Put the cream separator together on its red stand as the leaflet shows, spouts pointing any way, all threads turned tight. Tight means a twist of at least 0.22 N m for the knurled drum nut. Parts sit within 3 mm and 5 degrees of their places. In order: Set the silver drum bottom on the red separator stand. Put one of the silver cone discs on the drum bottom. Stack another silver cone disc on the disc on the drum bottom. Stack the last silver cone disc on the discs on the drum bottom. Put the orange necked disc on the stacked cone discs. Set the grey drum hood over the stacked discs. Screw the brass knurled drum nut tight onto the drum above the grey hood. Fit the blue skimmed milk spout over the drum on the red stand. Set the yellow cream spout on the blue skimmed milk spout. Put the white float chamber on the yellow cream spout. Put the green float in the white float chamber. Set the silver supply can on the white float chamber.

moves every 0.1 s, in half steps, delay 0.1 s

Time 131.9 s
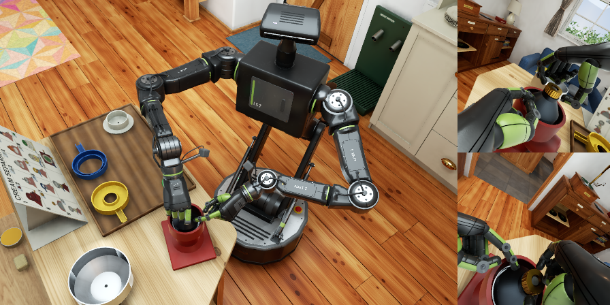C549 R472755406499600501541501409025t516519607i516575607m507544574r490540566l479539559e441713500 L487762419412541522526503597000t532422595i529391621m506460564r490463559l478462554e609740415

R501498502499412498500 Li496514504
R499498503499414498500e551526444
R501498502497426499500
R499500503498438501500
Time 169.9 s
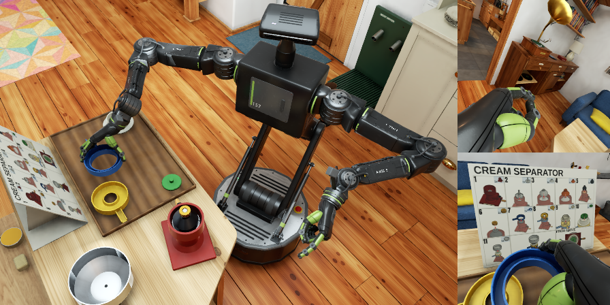C549 R399762463502586450400500496096t517477617i521618617m504617619r488614617l472609599e428719566 L551734377412542478477501597000t532422594i529390621m506460564r490463559l478462554e659717439

R583454438500492500500t495518506m501491502r502492503l498502499e490492440
R583460438500492500500e492490428
R583460438500494500500
R583462438500494500500
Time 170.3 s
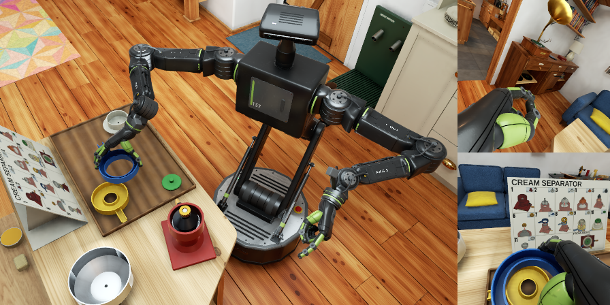C549 R417753449504586450400500491096t515476617i521618617m504617619r488614618l472611598e425717553 L551734377412542478477501597000t532422594i529390621m506460564r490463559l478462554e659717439

R585464437500494500500
R585468437500494500500t497517506r501490503
R585472437500492500500e517480410
R585478437500492500500
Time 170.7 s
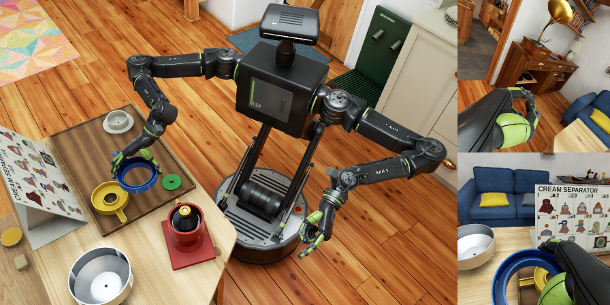C549 R435746435507587450401500487096t515476617i521617617m504617619r488614618l471611598e426715534 L551734377412542479477501597000t532422594i529390621m506460564r490463559l478462554e659717439

R587480436500492500500
R588484434500494500500t498517506m501492502l500499500
R586488434498494501500e544486408
R585492437
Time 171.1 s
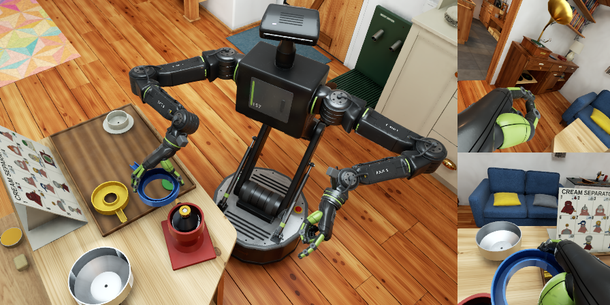C549 R457742418509587451402500481096t516475617i521617617m504617619r488614618l472609599e435711509 L552734377412542478477501597000t532422594i529390621m506460564r490463559l478462554e659717439

R582494440500496500500
R567496451500496500500
R548498464498496501500
R526498484
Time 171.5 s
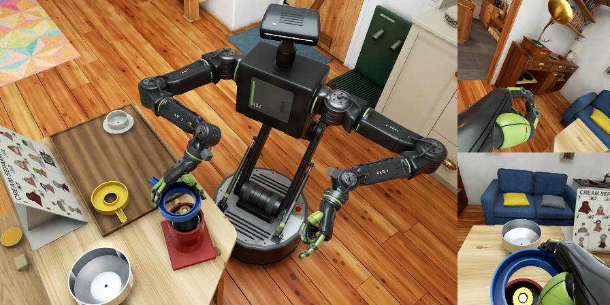C549 R471742407510587451402500479096t517475617i521617617m504617619r488613618l472608599e443711497 L552734377412542479477501597000t532422594i529390621m506460564r490463559l478462554e659717439

Rt497516505i499485505r500491503l499503498
R497496503499500498500
hold
R499500503t496515505r501489504l500499501
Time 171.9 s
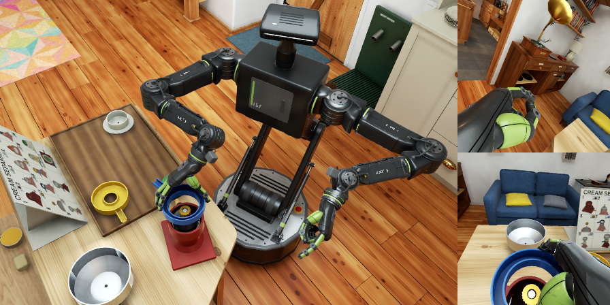C549 R473742406511586451402500478096t517476617i521617617m504617619r488614618l472611598e445711494 L551734377412542479477501597000t532422594i529390621m506460564r490463559l478462554e659717439

R501516502504500500500e503500497
R501532502507500502500e506504493
R501544502
R501552504t495514505i499484506
